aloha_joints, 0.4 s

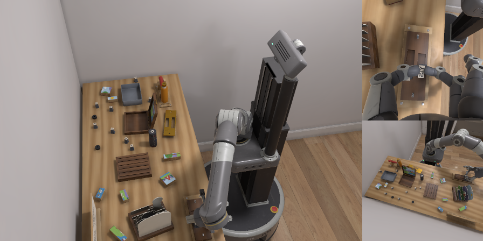R joints -57 42 12 64 -64 129 -160, 351 466 50, -4 -50 -86, -100 -2 5, 8, tips 0 -18 158, 30 105 171, 0 13 160, -30 105 171. Torso joints 513. Base. Camera 613 1255 1433, -14 -69 -71, -98 19 1
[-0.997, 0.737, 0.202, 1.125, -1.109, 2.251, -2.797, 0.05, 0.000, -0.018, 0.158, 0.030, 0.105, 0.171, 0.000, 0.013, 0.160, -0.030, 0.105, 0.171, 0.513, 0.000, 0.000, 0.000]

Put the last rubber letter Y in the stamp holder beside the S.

[-1.002, 0.737, 0.197, 1.121, -1.120, 2.270, -2.811, 0.00, 0.000, -0.015, 0.156, 0.030, 0.106, 0.171, 0.000, 0.009, 0.158, -0.030, 0.105, 0.171, 0.513, 0.000, 0.000, 0.000]
